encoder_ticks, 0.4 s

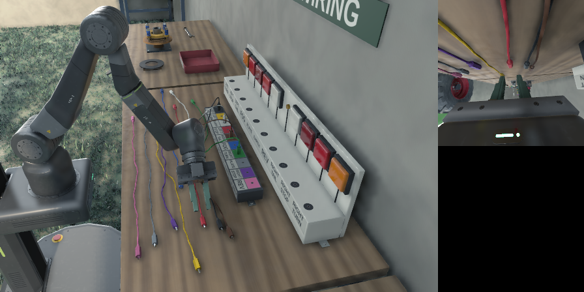R joints 14 46 103 -80 53 -40, 517 -311 832, 0 -82 -58, 100 0 0, 24. Torso joints 343. Base. Camera 407 -982 1520, 19 79 -58, 97 -23 0
2211,2567,3216,1133,2656,1598,24,343,0,0,2048

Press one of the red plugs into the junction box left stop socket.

2220,2582,3216,1114,2650,1616,24,343,0,0,2048
